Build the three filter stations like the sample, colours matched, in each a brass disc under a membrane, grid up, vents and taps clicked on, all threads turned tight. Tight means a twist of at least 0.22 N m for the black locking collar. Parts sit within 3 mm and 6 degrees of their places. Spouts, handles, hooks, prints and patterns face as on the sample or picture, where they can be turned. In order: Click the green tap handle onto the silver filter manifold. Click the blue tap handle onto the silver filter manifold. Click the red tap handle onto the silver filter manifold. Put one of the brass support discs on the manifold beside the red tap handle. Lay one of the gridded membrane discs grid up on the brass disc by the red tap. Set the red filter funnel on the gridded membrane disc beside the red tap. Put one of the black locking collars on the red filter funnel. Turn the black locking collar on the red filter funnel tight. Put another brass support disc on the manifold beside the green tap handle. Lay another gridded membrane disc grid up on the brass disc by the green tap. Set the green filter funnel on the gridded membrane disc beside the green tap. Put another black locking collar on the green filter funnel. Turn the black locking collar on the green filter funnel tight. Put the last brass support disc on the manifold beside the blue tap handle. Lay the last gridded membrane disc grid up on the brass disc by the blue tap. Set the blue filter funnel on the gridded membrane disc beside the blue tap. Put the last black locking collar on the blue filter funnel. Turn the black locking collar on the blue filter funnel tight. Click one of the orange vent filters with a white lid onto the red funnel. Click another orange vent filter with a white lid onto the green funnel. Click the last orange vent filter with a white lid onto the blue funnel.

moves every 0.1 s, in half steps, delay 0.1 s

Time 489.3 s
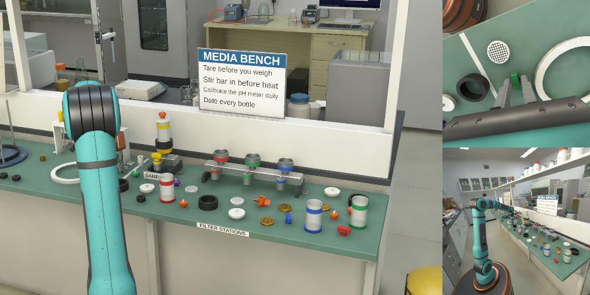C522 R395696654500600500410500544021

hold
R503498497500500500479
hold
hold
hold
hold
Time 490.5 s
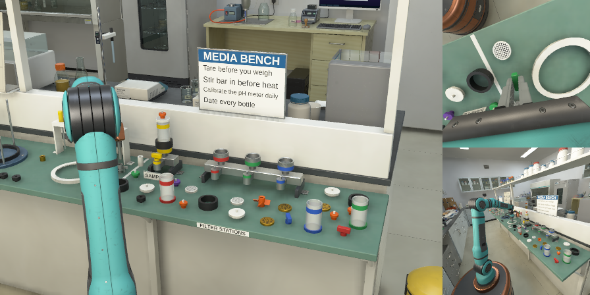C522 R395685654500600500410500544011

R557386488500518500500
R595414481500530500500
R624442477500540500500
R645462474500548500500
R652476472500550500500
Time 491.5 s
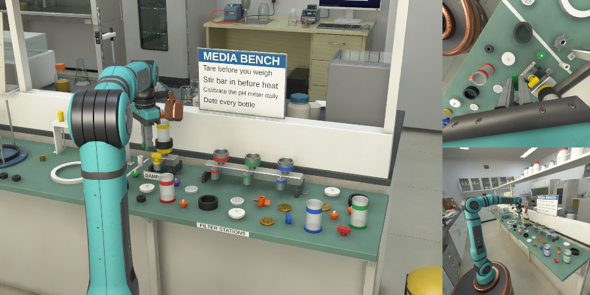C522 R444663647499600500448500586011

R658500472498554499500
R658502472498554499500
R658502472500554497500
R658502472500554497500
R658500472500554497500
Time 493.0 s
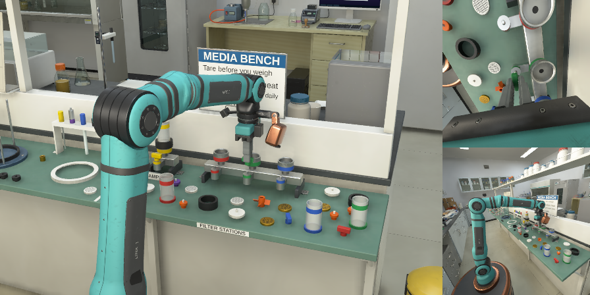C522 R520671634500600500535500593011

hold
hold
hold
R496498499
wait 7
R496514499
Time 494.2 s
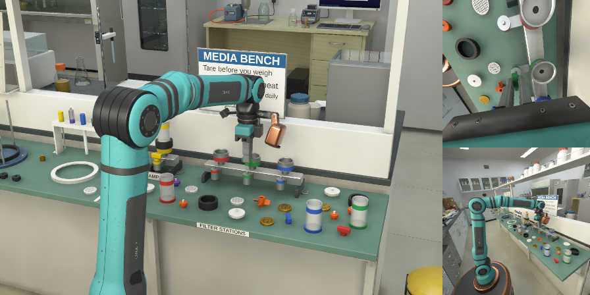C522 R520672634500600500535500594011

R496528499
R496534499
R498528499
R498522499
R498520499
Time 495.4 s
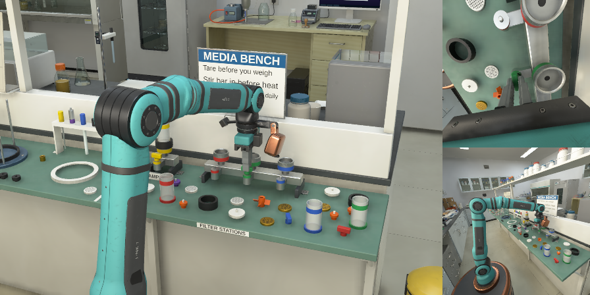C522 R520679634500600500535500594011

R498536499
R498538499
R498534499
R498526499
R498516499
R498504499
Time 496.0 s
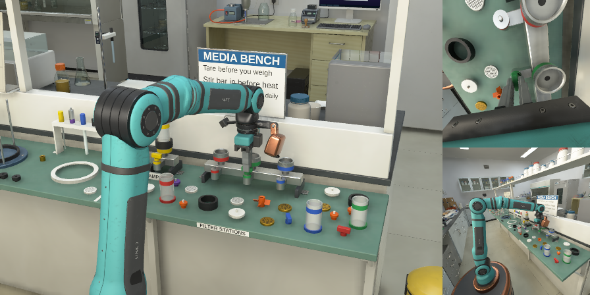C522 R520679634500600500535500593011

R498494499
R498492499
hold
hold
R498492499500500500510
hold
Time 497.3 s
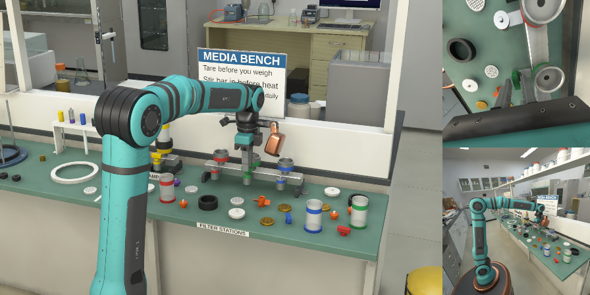C522 R520678635500600500536500593021

R505388485500508500500
R520402462500522500500
R536428433500538500500
R555464402500558500500
R566490380500572500500
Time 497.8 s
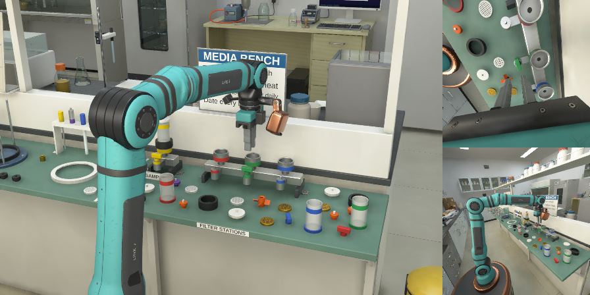C522 R523659630500600500545500589021

R572512369500578500500
R574524366500582500500
R574534366500582500500
R573542371498580499500
R563554386498572499500
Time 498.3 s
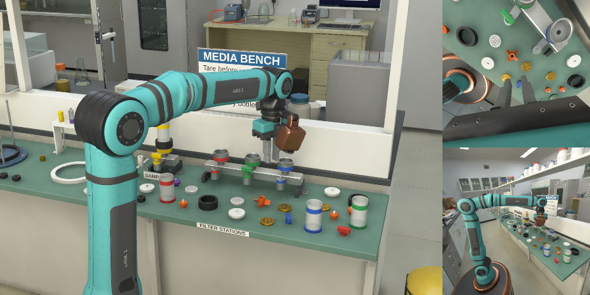C522 R538660604500600501585500552021

R551564407498558499500
R531568439498538499500
R514562468
R503542490
hold
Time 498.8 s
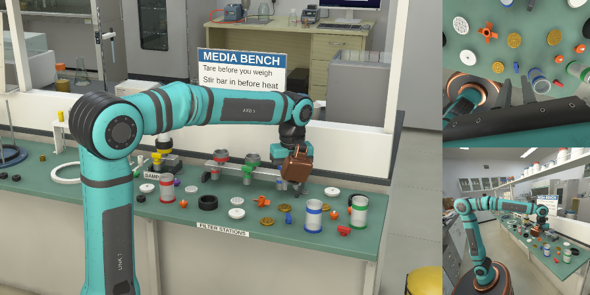C522 R548673586500600501599500516021

hold
R498498499500500500500
hold
hold
hold
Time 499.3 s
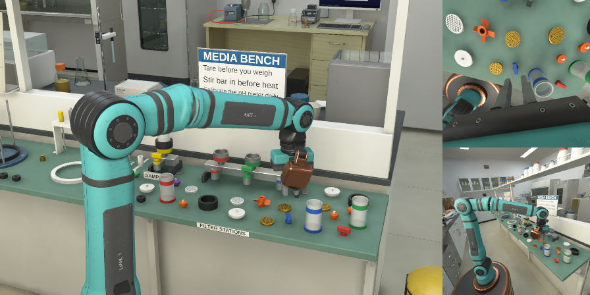C522 R548676586500600500599500516021

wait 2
R496536499500510500500
R493572499500518500500
R493590499500518500500
R494578498
R496554499
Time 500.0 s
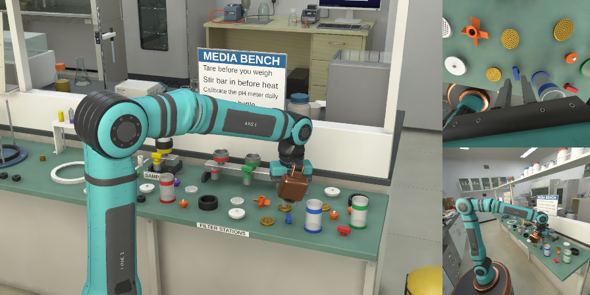C522 R548687586500600500600500508021

R497538497500502500500
R498528499
R498522499
R498514499
hold
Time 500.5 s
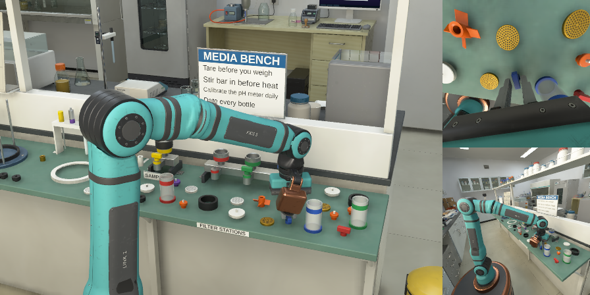C522 R547695586500600500600500506021

hold
R497498500
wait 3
R498498499500500500479
hold
hold
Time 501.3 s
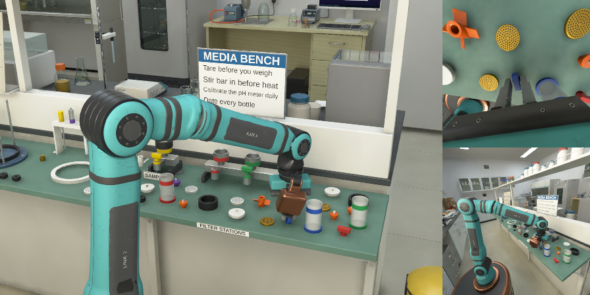C522 R547696586500600500600500506011

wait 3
R498466499
R498432499
R497390500501498498500
R496372505501494498500
R496376523500478500500
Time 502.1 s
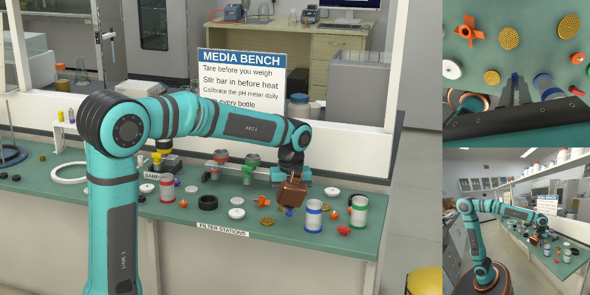C522 R547687586500600500600500506011

R495394546500458500500
R493422579500432500500
R493446604500412500500
R493468620500398500500
R493482625500394500500
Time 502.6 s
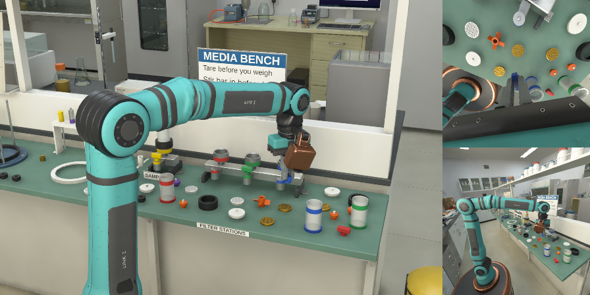C522 R547667597500600500592500539011

R493498623500396500500
R492512614503404500500
R494530584503430500500
R494538550503456500500
R496532520
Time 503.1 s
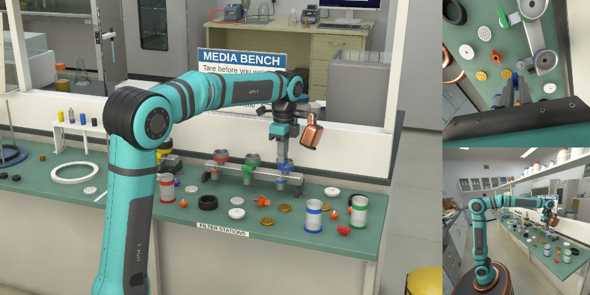C522 R546667622500600499544501590011

hold
hold
hold
hold
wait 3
R498514499
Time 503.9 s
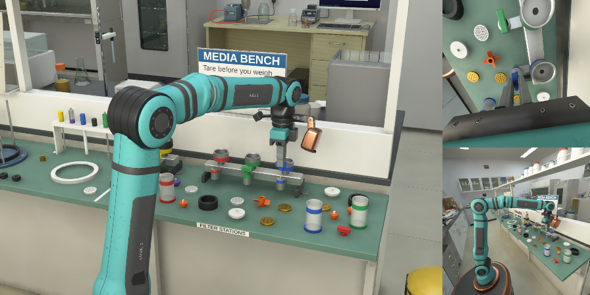C522 R545671625500600500536500593011

R498530499
R498536499
R498530499
R498524499
R498520499
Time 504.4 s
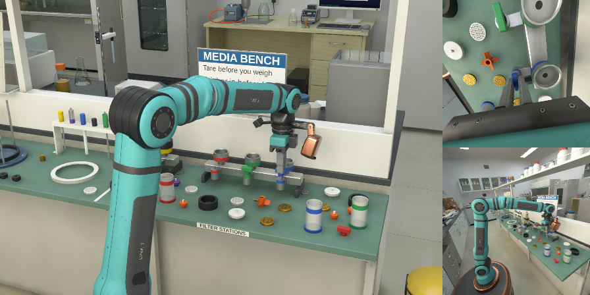C522 R545677625500600500536500593011

R497514500
hold
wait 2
R498512499
R498520499
R498530499
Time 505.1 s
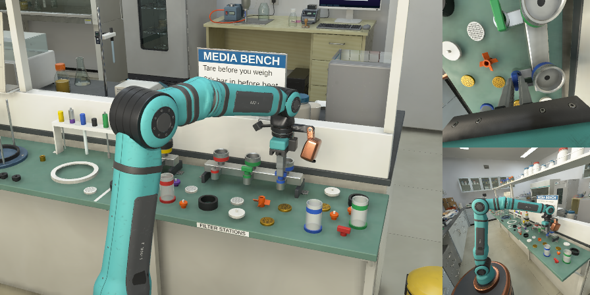C522 R545679625500600500536500593011

R498536499
R498538499
R498534499
R498526499
R498516499
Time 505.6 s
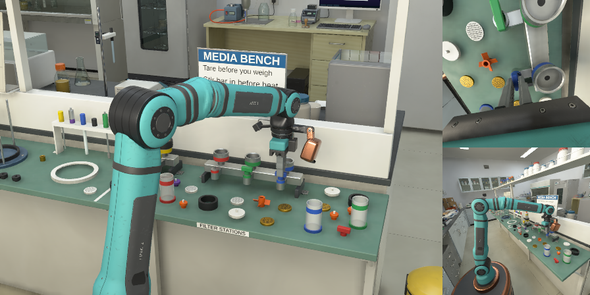C522 R545679625500600501536499593011

R497504497
R497494497
R497492497
hold
hold
R497490497500500500510
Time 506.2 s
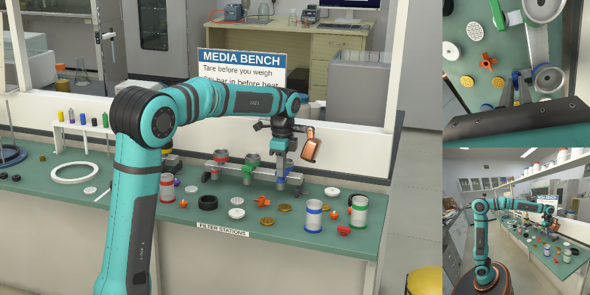C522 R545679625500600500536500593011

hold
hold
hold
hold
hold
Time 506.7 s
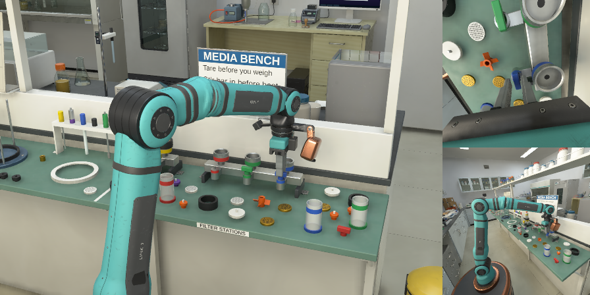C522 R545678624500600500536500593021

R498498499
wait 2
R498468499
R502442494
R520428467498502496500
R542438436497504495500
R566460398497508492500
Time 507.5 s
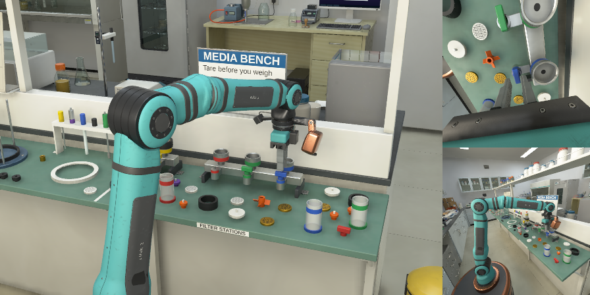C522 R546672623500600500536500593021

R584480374495510490500
R592496361495512488500
R596504356495512488500
R596508356493512486500
R596510356492514488500
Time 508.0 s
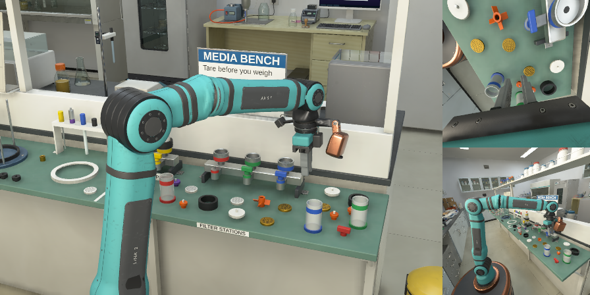C522 R563667599507600497543500590021

R591516362492514488500
R582522376493512489500
R559532409495508490500
R534538445
R514530475
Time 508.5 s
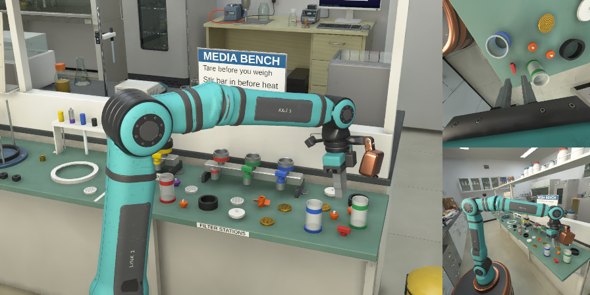C522 R582671572514599493550500586021

hold
hold
hold
hold
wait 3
R498538499500498500500
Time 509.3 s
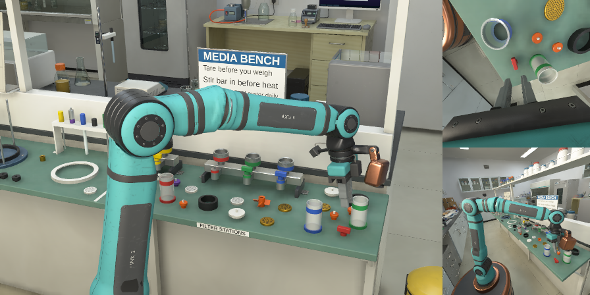C522 R584676569515598491551500586021

R500574497500496500500
R500592497
R497576497
R496552499
R496536499
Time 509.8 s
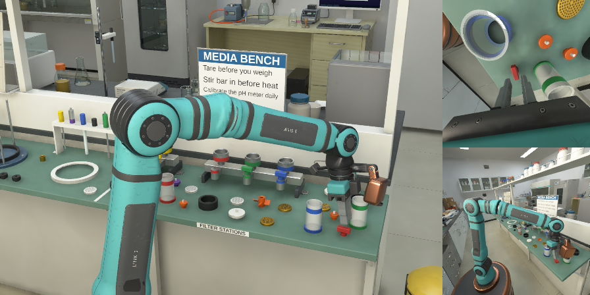C522 R584690569515599491549500587021

R498526499
R498524499
hold
hold
hold
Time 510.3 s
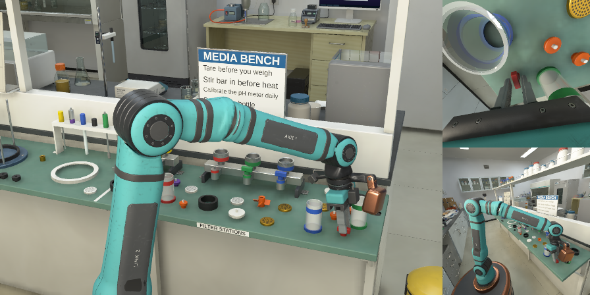C522 R584695569515599492549500587021

R498498499
hold
hold
R498496499500498500479
hold
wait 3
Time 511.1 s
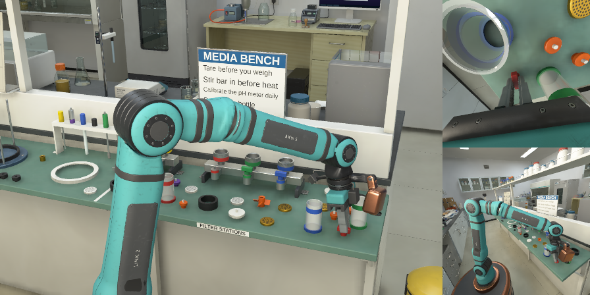C522 R584695569515599492549500587011

hold
R497466500
R497432500
R494394500
R489378504
R472382521
R451400539
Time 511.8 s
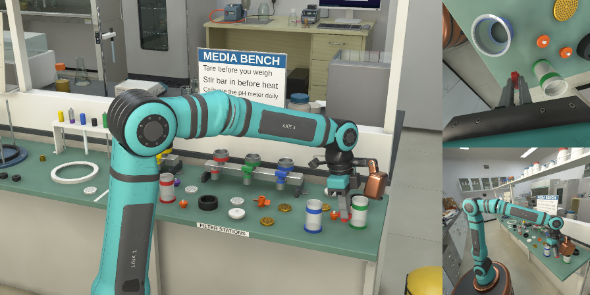C522 R584682569515599492549500587011

R421428564500498500500
R400450583
R384472596500496500500
R379486602500494500500
R376494602502494501500
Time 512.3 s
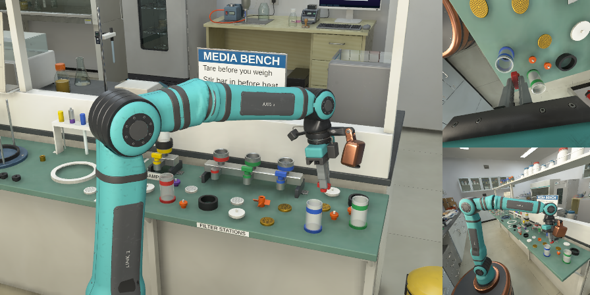C522 R569667582516598491548500588011

R375496604502494501500
R375496604502494501500
R375496604502492501500
R375496604502492501500
R375496604502492501500
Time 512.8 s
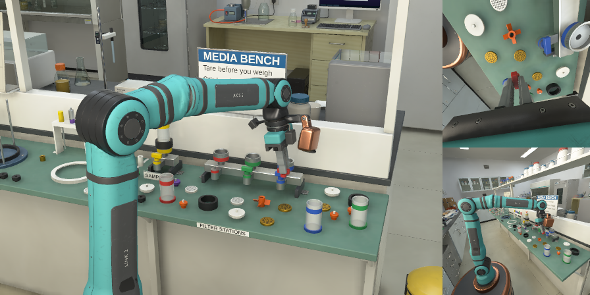C522 R543666604516598492544500590011

R374496605502492501500
R374496605
R375498604502494501500
R375500604500494503500
R380504600500494503500
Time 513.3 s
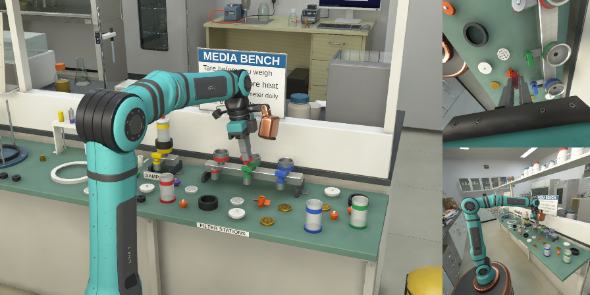C522 R517665626517598493539500592011

R388510594502494501500
R415524569
R443534546
R472530521
hold
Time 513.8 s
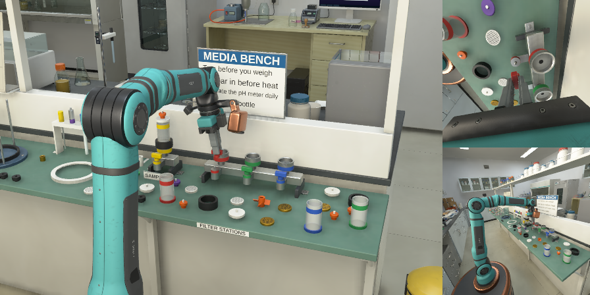C522 R496669643517598494536500593011

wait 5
R501498498
hold
hold
R501498498
hold
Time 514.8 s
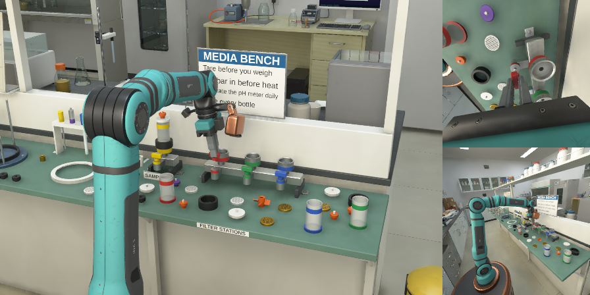C522 R495671644516598494536500593011

hold
R500514497
R500530497
R500536497
R498532499
R498524499
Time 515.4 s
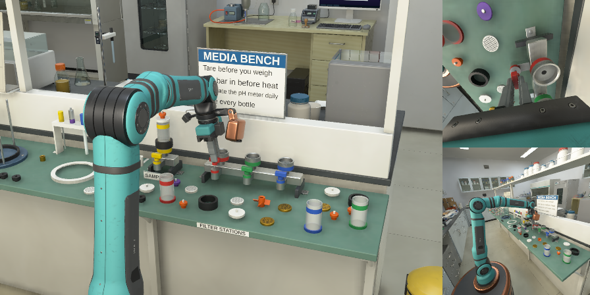C522 R495676644516598494536500593011

R498520499
R498514499
hold
hold
R501512498
R503522497
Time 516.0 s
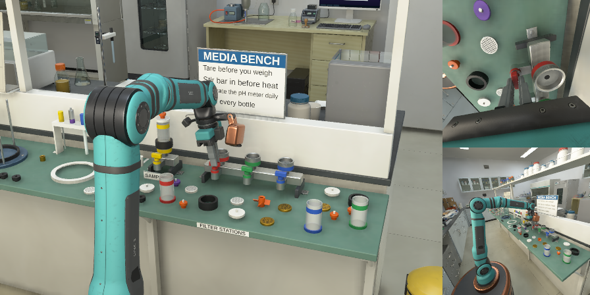C522 R495679644517598494536500593011

R503530497
R503538497
hold
R503536497
R503528497
R501518498
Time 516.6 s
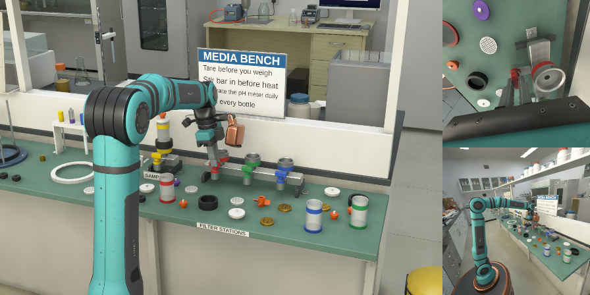C522 R495679644517598495536499593011

R500506497
R500496497499500502500
R500494497
hold
R500492497
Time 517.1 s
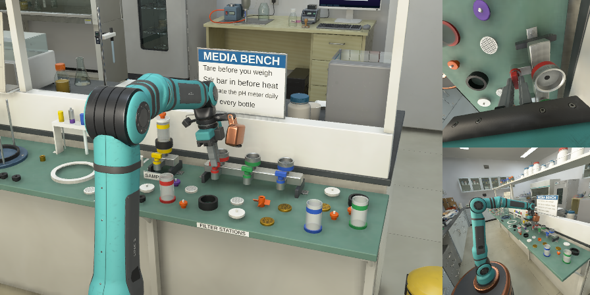C522 R495679644516598494536500593011

hold
hold
R500492497500500500510
hold
hold
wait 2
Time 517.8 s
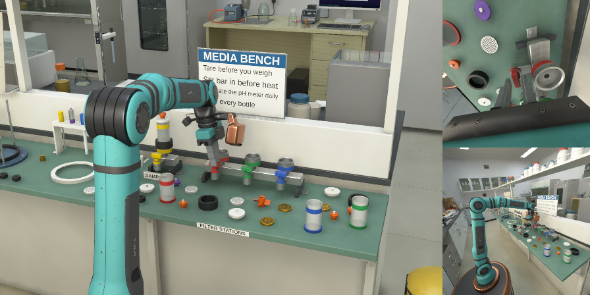C522 R495678644516598494536500593021

hold
R498468499500500500529
R498436499
R501402496
R506390487
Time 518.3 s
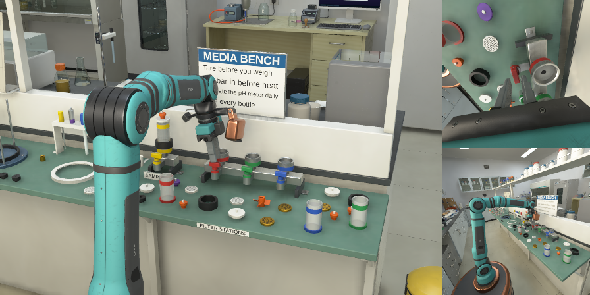C522 R495673644516598494536500593021

R521406466500506503500
R538434437502510504500
R557476409503516508500
R569508388505520510500
R575530378505522510500
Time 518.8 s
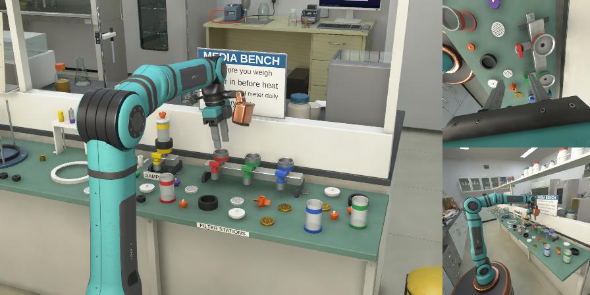C522 R502658633513599494542500591050

R578542375505524510500
R575546375503526508500
R577550376503526508500
R577550376505526507500
R575554378505526507500
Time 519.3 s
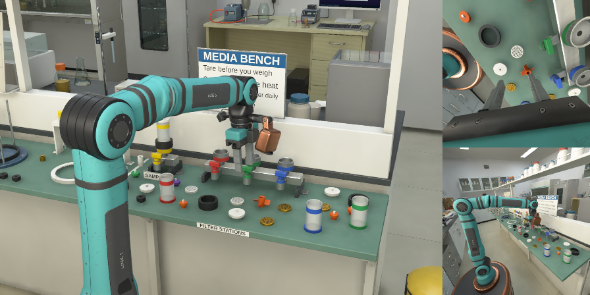C522 R518668608505600496557500582050

R570562387506526505500
R562572400506524505500
R541572430503518503500
R524564460
R507542485
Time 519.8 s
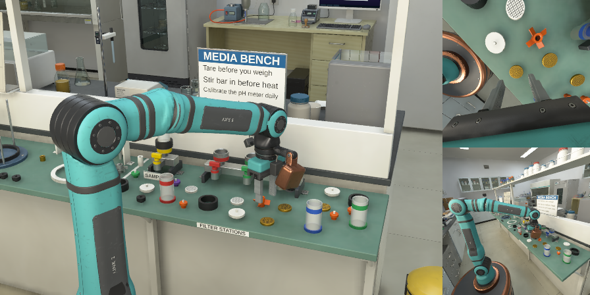C522 R531682587500600501570500571050

hold
hold
R498498499500500500500
R498498499
hold
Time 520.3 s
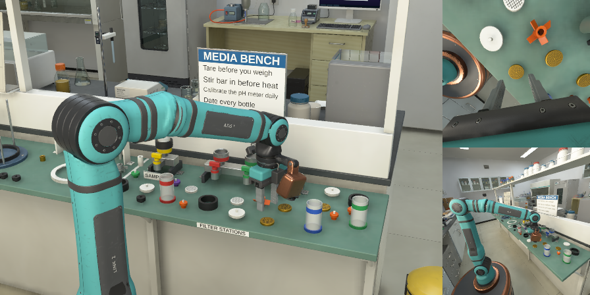C522 R532686586500600500571500571050

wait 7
R496496499
hold
hold
R498498499
hold
hold
R498522499
R501546498
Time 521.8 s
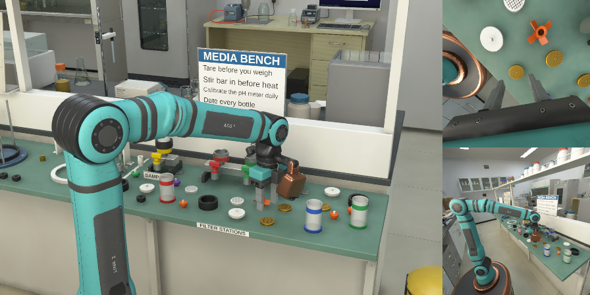C522 R532686586500600500571500571050

R501556498
R501548498
R498532499
R497522497
R498516499
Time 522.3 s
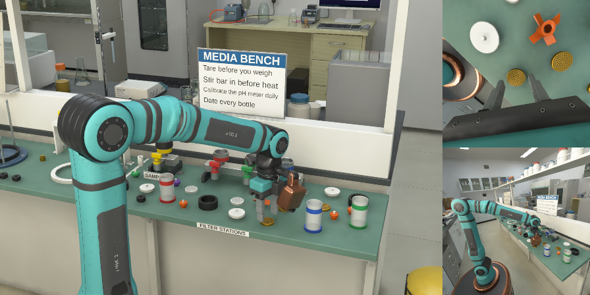C522 R532695586500600500571500571050

R498514499
hold
hold
hold
hold
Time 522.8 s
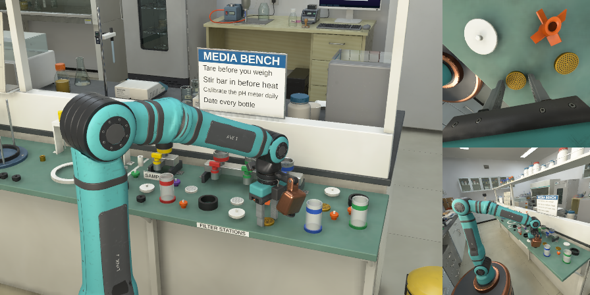C522 R532698586500600500571500571050

R498498499500500500485
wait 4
R497498500500500500493
R497498500500500500504
hold
R498498499
hold
hold
hold
R498466499
R498430499
